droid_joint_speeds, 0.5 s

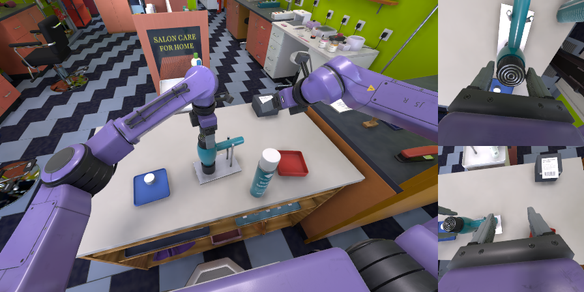R joints 160 73 37 123 68 70 20, 529 -291 321, 66 11 -74, 16 -99 0, 68. L joints 89 2 105 68 -50 -129 -150, 526 -57 221, 0 0 -100, -99 -15 0, 68. Torso joints 835. Base. Head -12 50. Camera 126 -16 650, 63 -13 -77, -21 -98 0

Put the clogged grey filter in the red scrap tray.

[0.00, 0.00, 0.00, -0.01, 0.01, 0.01, -0.01, 0.28, -0.01, -0.01, 0.02, -0.01, 0.00, -0.03, -0.02, 0.51, -0.004, 0.000, 0.000, 0.000, 0.00, 0.00]
